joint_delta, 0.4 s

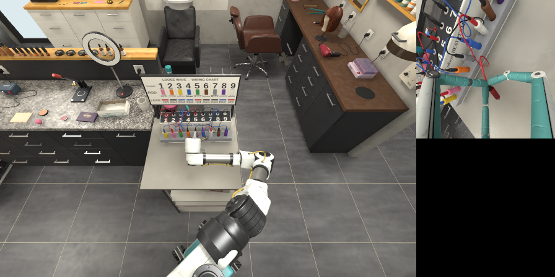R joints 21 56 -41 123 24 -94 -91, 537 -393 1014, 41 -33 -85, -63 58 -52, 0, tips 0 0 166, 8 6 166, -7 4 166. Torso joints 533. Base. Head -42 57. Camera 26 -56 2044, 40 -35 -85, -66 -75 0

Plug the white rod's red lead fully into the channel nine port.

R485616519499449601430500t500506496i494495496m507497496 B500500500 E500500
